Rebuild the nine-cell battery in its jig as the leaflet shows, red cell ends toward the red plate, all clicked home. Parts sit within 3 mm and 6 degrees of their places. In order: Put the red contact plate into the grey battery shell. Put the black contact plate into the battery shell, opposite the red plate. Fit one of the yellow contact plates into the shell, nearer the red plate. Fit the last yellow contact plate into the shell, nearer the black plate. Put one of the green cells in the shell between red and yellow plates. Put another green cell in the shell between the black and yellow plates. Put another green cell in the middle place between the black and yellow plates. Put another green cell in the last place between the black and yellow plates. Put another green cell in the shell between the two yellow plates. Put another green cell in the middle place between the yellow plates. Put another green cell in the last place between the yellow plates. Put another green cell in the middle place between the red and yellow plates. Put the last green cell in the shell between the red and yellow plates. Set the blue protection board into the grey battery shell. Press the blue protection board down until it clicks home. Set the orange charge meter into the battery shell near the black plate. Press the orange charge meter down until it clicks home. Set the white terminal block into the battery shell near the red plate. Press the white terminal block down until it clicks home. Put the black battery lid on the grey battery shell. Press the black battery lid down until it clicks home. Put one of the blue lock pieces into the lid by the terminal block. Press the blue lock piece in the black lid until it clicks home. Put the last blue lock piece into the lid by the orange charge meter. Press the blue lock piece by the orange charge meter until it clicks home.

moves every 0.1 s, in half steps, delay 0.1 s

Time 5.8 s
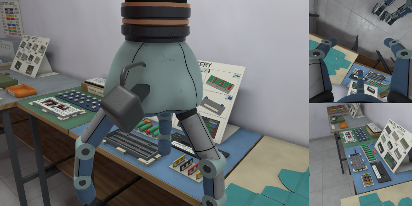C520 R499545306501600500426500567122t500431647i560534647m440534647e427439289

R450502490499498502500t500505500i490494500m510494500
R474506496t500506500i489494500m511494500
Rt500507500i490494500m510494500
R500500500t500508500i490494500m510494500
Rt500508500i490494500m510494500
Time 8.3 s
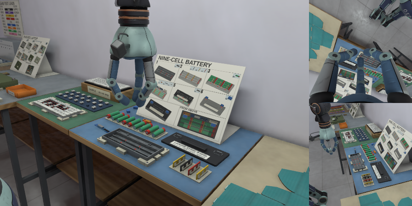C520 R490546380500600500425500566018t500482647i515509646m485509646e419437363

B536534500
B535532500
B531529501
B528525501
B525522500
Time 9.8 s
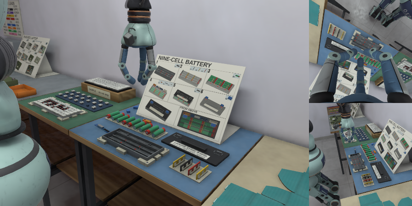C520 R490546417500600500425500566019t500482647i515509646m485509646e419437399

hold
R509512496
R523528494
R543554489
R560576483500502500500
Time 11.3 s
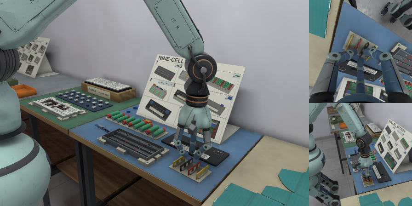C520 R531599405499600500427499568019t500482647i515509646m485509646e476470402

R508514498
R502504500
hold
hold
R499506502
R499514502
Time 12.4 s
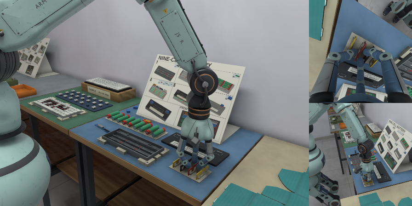C520 R532606405500600500426500568019t500482647i515509646m485509646e479475403

R500508500
R500504500
hold
hold
Rt500506500i496497500m504498500
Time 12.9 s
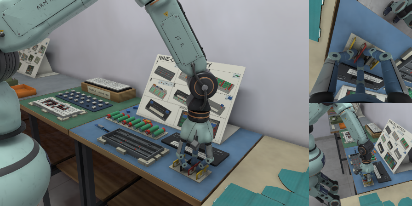C520 R532607405500600500426500568019t500482647i515509646m485509646e480476403

hold
Rt500506500i496497500m504498500
Rt500506500i495497500m504498500
Rt500506500i495497500m504497500
Rt500501500i495497500m505497500
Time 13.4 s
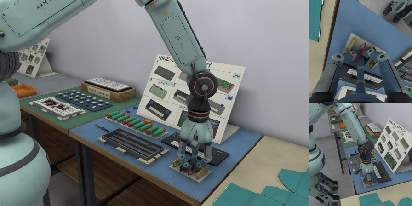C520 R532607405500600500426500568007t500490648i510507648m489507647e480475403

Rt500500499i500499499m505496500
Rm506496499
Rt500505498i496496498m503497498
Rt500509496i491494496m506495495
Rt500512495i487492493m510493492
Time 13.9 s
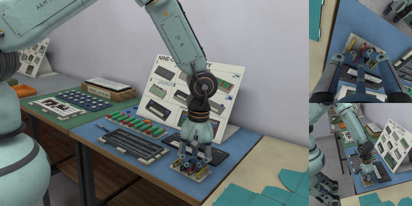C520 R532607405500600500426500568003t500490647i508506647m493506647e480475403

hold
R500494500i490492494
R500486500m508493495
R493476504500498500500i491491494
R482468511i490492494
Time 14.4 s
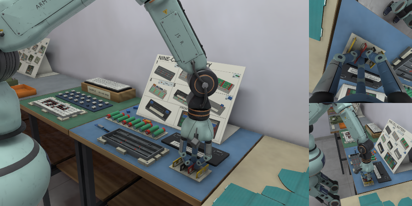C520 R531604405500600500426500567001t500491647i506506647m494506646e478473403

R462466522500498500500
R439470534500498500500
R419480546500496500500
R408490551
R413500547500496500500
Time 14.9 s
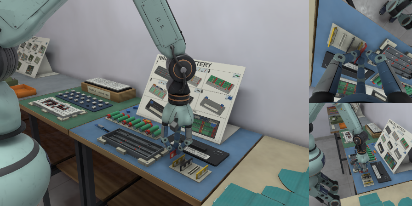C520 R513598415501600500424500565001t500491647i506506647m494506647e467462409

R426508540i490493493m507493495
R447514528500498502500
R471518518
R487514507
hold
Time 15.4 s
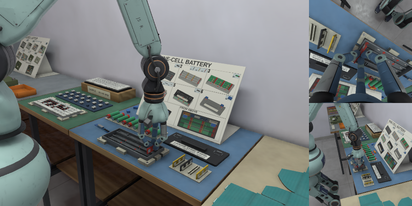C520 R501601422500600500423500564001t500491647i505506647m493505647e463460413

hold
hold
R500504500497498497500
R500506500495496495500
R499508502495496497500i490494494m506493496
R500510502498498499500
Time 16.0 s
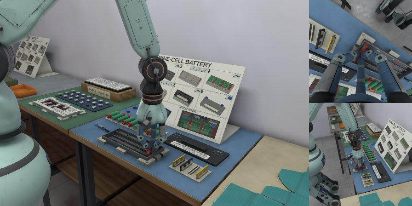C520 R501602422502600498422503563001t500491647i505506647m493505647e464461415

R501510498
R503508495
R503506497
hold
R500502500
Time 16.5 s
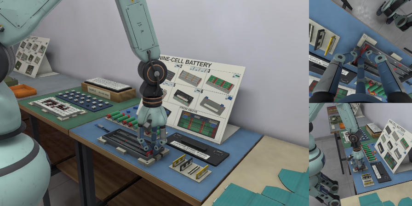C520 R501604421503600497422504562001t500491647i505506647m493505647e465463415

hold
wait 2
Rt500505497i495497497m503497498
Rt500501500i499500500m501500500
Rt500498500i502501500m498501500
Rt500496500i504502500m496502500
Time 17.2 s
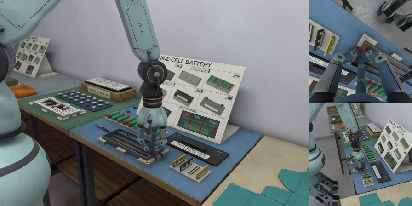C520 R501605421503600497422504562004t500490648i506507647m492507647e465463415

Rt500494499i505502499m495502499
Ri505501500m496501500
Rt500498499i504500500
hold
Rt500501500
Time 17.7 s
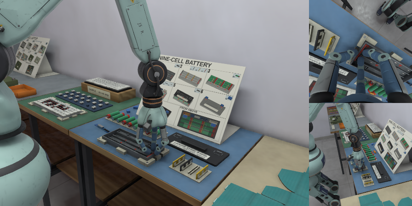C520 R501605421503600497422504562013t500485647i512508647m488508647e465463415

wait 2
R507488496t500497500i503501500m497501500
R520476491
R551474474502504501500t500498500
R581480461503506503500
R594490455503506503500
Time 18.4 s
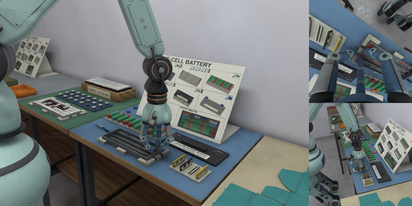C520 R507601419503600498423503563018t500482647i515509647m485509647e465462412

R587500459503506503500
R560508470502504501500
R535510483
R515506494
R506502499
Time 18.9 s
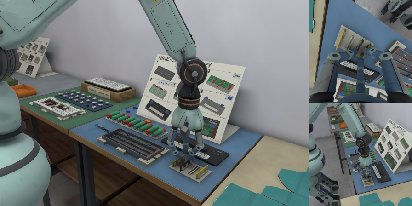C520 R526601410500600500425500566019t500482647i515509647m485509647e474469405

R500500500500502500500
R500500500
hold
hold
R500506500
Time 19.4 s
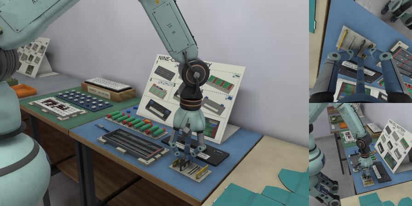C520 R527601410500600500426500567019t500482647i515509647m485509647e474469405

R500514500
R500518502
R500520502
R500518500
R500516500
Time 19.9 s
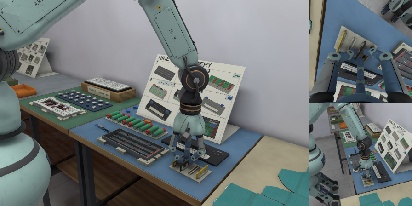C520 R527605410500600500426500567019t500482647i515509647m485509647e477472406

R500512500
R500508500
R500504500
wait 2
Rt500505500i496497500m505497500
hold
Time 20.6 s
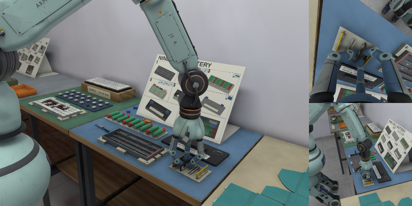C520 R527607410500600500426500567019t500483647i515509647m485509647e478473406

Rt500506500i496497500m505497500
Rt500505500i495498500m505497500
Rt500505500i495498500m501499499
Rt500501500i497499500
Rt500504497i496497497m505496496
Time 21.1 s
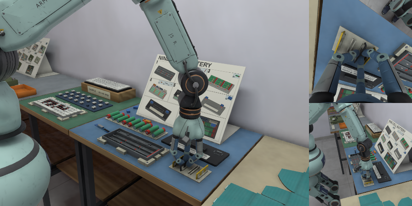C520 R527607410500600500426500567007t500489648i510506647m490507647e478473406

Rt500507496i493495495m510493495
R500500500t500509495i492494494m510493495
R500490500
R496478501500502500500i494494496m506495497
R486468510500520500500t500508496i495494496
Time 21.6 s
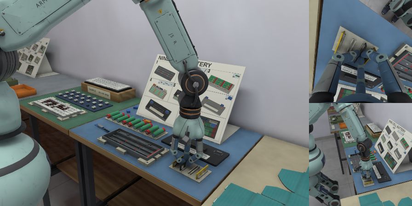C520 R527606410500600500426500567002t500490646i507505645m494505646e476472406

R470466520500542500500i493495495m507494495
R455470532498564500500
R441480542498582500500
R434488548500594500500
R432494548500596500500
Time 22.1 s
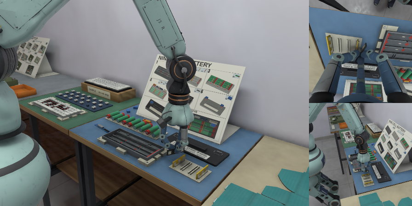C520 R515598418500600500472500596001t500490646i507505645m494505645e467463411

R430498549500598500500
R429498551500602500500
R430498549500600500500
R430500549500600500500
R430500549500600500500
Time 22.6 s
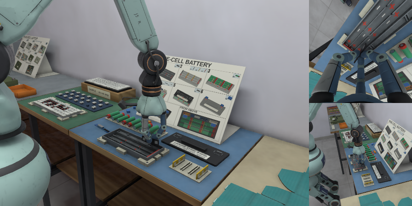C520 R498598430501600499552500585001t500490646i507505645m494505645e459459417

R428498549500600500500
R428498549500600500500
R428500549502602500500
R432500548502600500500
R434502548502596500500
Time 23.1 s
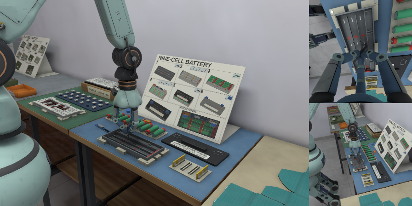C520 R476598445501600499600499498001t500490646i507505645m494505645e447455426

R441508542500586500500
R451512533500570500500
R467516523502550501500
R481518513502530501500
R493510504
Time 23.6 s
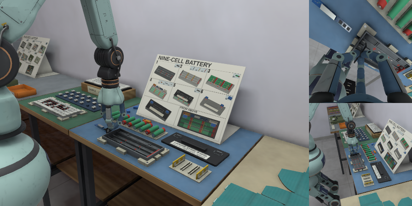C520 R463601454500600500579499438001t500490646i507505645m494505645e444457432

hold
R498500500500500500500
hold
hold
R502504500503500505500
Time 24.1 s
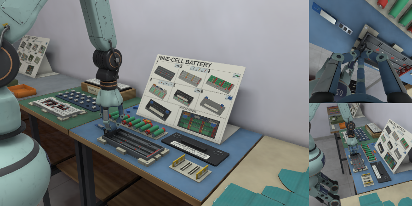C520 R462601454500600500577500436001t500490646i507505645m494505645e444457433

R502506500506500509500
R502508500504500507500
R500510500
R499510502
R497508503
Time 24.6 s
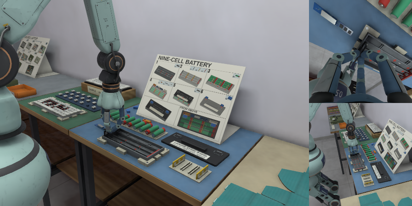C520 R462604454496600502577505436001t500490646i507505645m494505645e447459433

R497506503
R498504500
R500502500
R500502500
hold
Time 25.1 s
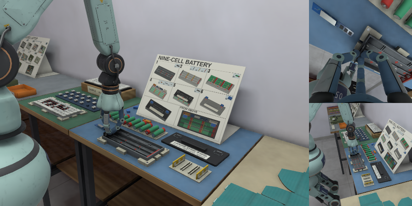C520 R461605455496600502577505436001t500490646i507505645m494505645e447460434

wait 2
Rt500506497i495496497m506495496
Rt500502498i499498499m501498498
Rt500497500i504501501m495501501
Rt500496500i506502501m494502501
Rt500496501i506502502m493502502
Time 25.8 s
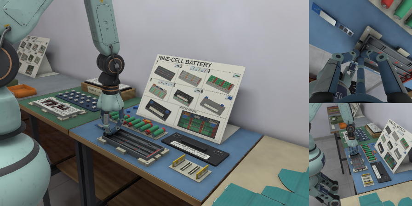C520 R461605455496600502577505436004t500488646i508505645m493505645e447460434

Rt500498500
Ri501501501m498501501
hold
Rm501500500
hold
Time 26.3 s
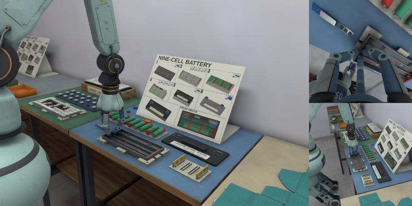C520 R461605455496600502577505436014t500485646i513508647m486507647e447460434

hold
R503488497t500497500i503501499m498502499
R511476493i503501500
R535474477
R561476457i501501500
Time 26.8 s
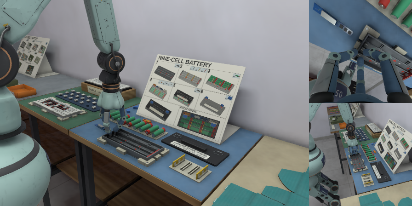C520 R463602453496600502577505436018t500483646i515508646m486509646e447457430

R583484444500502498500
R593492437
R599496433497502497500
R598498431497502497500
R598498431497502497500
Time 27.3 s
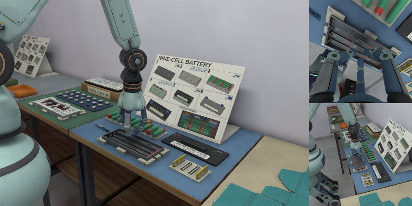C520 R485598439497600502576504435019t500482646i515509646m485509646e454457421

R596498432497502497500
R597502434497502497500
R593504437
R583506444499502496500
R567508454
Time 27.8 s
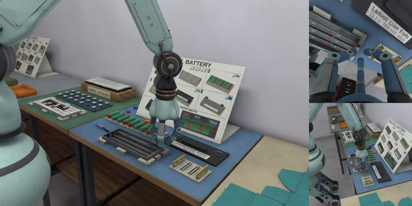C520 R514598419499600501575501434019t500482646i515509646m485509646e468464410

R545510468
R525510483
R511506493
hold
R500500500
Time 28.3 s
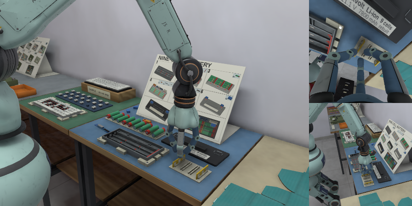C520 R523600413500600500575500433019t500482646i515509646m485509646e472468407

hold
hold
R500506500
R498514500
R499520502500502500500
R499520502
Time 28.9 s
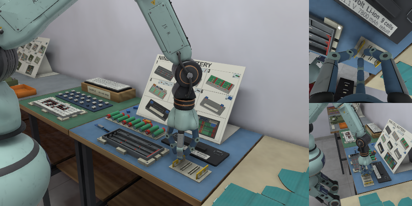C520 R523603413500600500574500433019t500482646i515509646m485509646e474469408

R498518500
R498516500
R500514500
R500508500
R500504500
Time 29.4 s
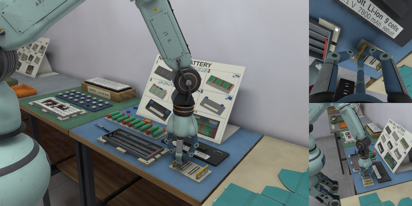C520 R522607414500600500574500433019t500482646i515509646m485509646e476472408

hold
hold
Rt500505500i496498500m503498500
hold
Rt500505500i496498500
Rt500505500i496497500m503498500
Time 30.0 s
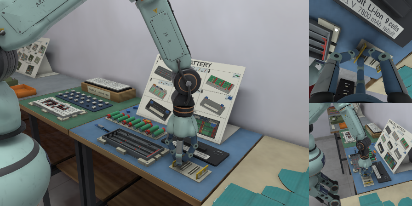C520 R522607414500600500574500433012t500487646i512507647m488508646e476472408

Rt500505500i496497500m503498500
Rt500505500i496497500m503498500
Rt500499500i500499500m504497501
Rt500499499m504497500
Rm505497499
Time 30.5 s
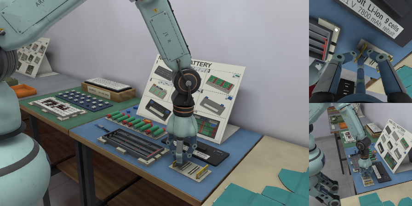C520 R522607414500600500574500433007t500488647i510506647m491506647e476472408

Rt500502499i498499499m504497499
Rt500506498i494496497m504497497
Rt500509496i490494494m507495495
R500500500t500510495i490494494m508494494
R500490500t500509496i492495496
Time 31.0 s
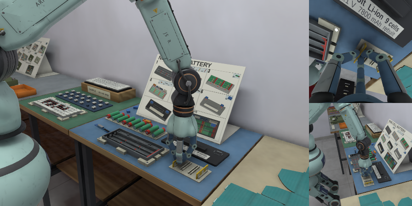C520 R522607414500600500574500433002t500490646i507505646m494505646e476472408

R498480500i493495496
R485470508t500508496
R468464519i494494496m507493495
R442468533500498500500
R421476545500496500500
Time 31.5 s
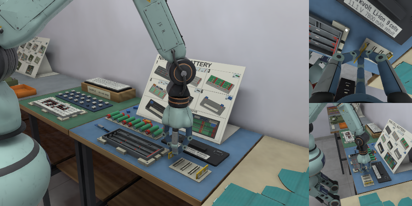C520 R517600416500600500574500433001t500490646i507505646m494505646e471467409

R406486553500496500500
R404496553500496500500
R415504549500496500500
R430512541
R455516526500498502500
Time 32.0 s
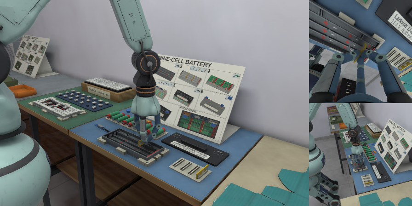C520 R492599431501600500577499436002t500490647i507505646m494505646e457458418

R478516512
R493510504
R498504500
hold
Ri494493496m506492495
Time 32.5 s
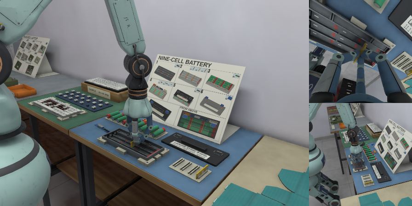C520 R489601432501600500577500436002t500490647i507505646m494505646e458459420

hold
R500504500503498503500
R500508500505498505500
R500512500
R500514500
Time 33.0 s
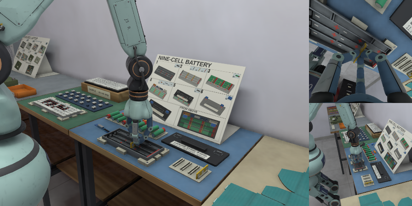C520 R489603432498600502577503437001t500489647i507504646m493504646e459459419

R500512500
R500510500
R500508500i495494497m506493496
R500508500
R500506500
